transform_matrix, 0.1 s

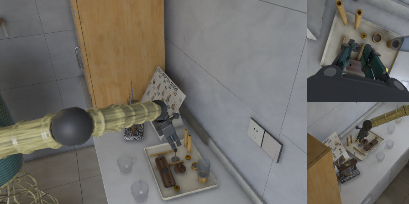R 908 -220 908, 35 0 -94, 1 -100 0, 30. Camera 519 -1140 1775, 26 81 -53, 94 -33 -4
matrix: 0.937 0.012 0.350 0.908 0.012 -1.000 0.002 -0.220 0.350 0.002 -0.937 0.908; gripper: 0.030

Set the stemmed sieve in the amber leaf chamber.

matrix: 0.937 0.012 0.349 0.916 0.012 -1.000 0.002 -0.221 0.349 0.002 -0.937 0.884
